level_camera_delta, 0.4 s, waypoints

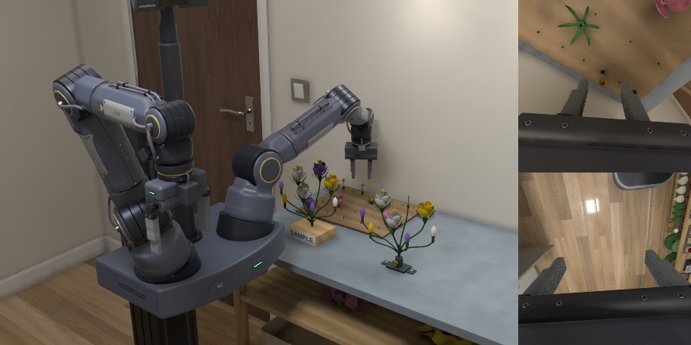R -170 557 1129, 0 100 0, 67 0 74, 110. L 328 881 2219, 3 99 12, -98 1 21, 45. Base. Camera 973, -1 36 93, 100 4 0

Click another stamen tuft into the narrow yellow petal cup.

R500500500 L508518512501500500500 B500500500
